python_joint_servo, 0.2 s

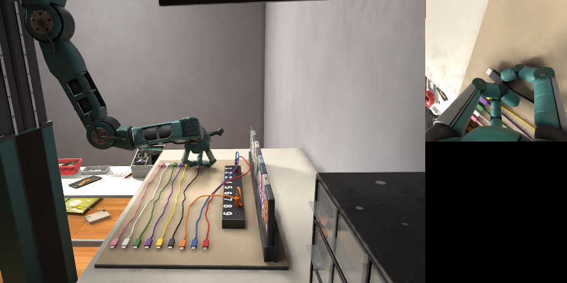R joints -15 14 84 66 -85 101, 430 263 21, -4 45 -89, 9 -89 -46, 27, tips 0 29 107, 16 9 136, -15 9 136. Torso joints 731. Base. Camera 759 -858 436, -23 93 -27, 97 24 -3
arm.servo_j([-0.255, 0.239, 1.473, 1.152, -1.482, 1.762])
arm.gripper.move(0.027)
arm.move_thumb(0.000, 0.029, 0.107)
arm.move_index(0.016, 0.009, 0.136)
arm.move_middle(-0.015, 0.009, 0.136)
torso.move(0.731)
base.move(0.000, 0.000, 0.000)

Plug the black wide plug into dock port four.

arm.servo_j([-0.195, 0.198, 1.665, 1.159, -1.546, 1.783])
arm.gripper.move(0.011)
arm.move_index(-0.008, -0.005, 0.113)
arm.move_middle(0.009, -0.005, 0.113)
